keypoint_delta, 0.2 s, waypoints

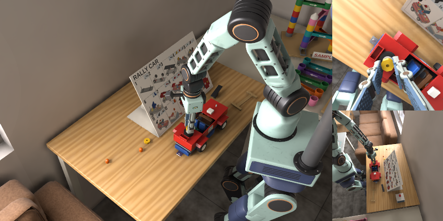R 103 1006 870, 1 100 1, -22 0 97, 24. Base. Camera 1138, 1 73 69, 100 -1 0

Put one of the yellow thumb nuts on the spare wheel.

R500505500498500508502500492
